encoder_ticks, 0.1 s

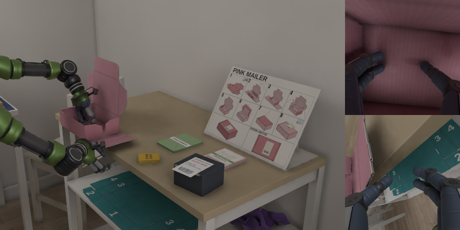R joints 11 -11 61 116 -57 13, 464 -165 777, 76 19 -62, -31 -73 -61, 34, tips 0 -26 145, 12 26 146, -12 25 147. L joints -5 12 67 41 -70 75, 572 114 822, 25 2 -97, -6 -100 -4, 60, tips 0 39 146, 12 -38 146, -12 -38 147. Torso joints 756. Base. Camera -295 -1386 1481, 63 70 -35, 74 -67 0
2174,1918,2739,3363,1403,2200,34,0,-26,145,12,26,146,-12,25,147,1990,2188,2809,2510,1253,2901,60,0,39,146,12,-38,146,-12,-38,147,756,0,0,2048

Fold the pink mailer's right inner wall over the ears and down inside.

2247,1920,2812,3230,1287,2349,35,0,-26,145,12,26,147,-12,26,147,1985,2196,2768,2505,1282,2886,68,0,46,147,12,-38,146,-12,-41,148,755,0,0,2048
